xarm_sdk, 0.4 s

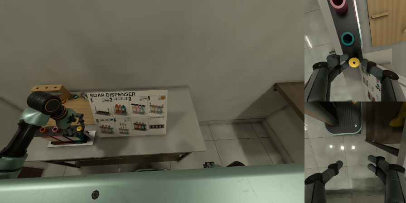R 129 -303 818, 0 0 -100, 100 0 0, 59, tips 0 -39 145, 12 38 146, -12 38 146. L 369 362 965, -1 0 -100, 97 -26 -1, 31, tips 0 24 145, 12 -24 146, -12 -23 147. Base. Camera 122 -3 1545, 56 -3 -83, -5 -100 0
right.set_servo_cartesian([128.9, -302.8, 818.2, 179.9, 0.2, 90.0])
right.set_gripper_position(401)
right.move_thumb(0.0, -38.7, 145.4)
right.move_index(11.5, 37.9, 146.4)
right.move_middle(-11.5, 37.9, 146.4)
left.set_servo_cartesian([369.5, 361.9, 964.8, -179.7, 0.3, 75.2])
left.set_gripper_position(207)
left.move_thumb(0.0, 24.2, 145.4)
left.move_index(11.5, -24.0, 146.3)
left.move_middle(-11.5, -23.1, 146.7)
base.move(0.0, 0.0, 0.0)

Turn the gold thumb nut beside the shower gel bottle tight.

right.set_servo_cartesian([128.9, -302.6, 818.3, 179.9, 0.2, 90.0])
right.set_gripper_position(405)
right.move_thumb(0.0, -39.0, 145.4)
right.move_index(11.5, 39.0, 146.6)
right.move_middle(-11.5, 39.0, 146.6)
left.set_servo_cartesian([369.2, 363.7, 965.3, -179.7, 0.3, 102.7])
left.set_gripper_position(204)
left.move_thumb(0.0, 24.8, 145.0)
left.move_index(11.5, -23.0, 146.3)
left.move_middle(-11.5, -23.4, 146.7)
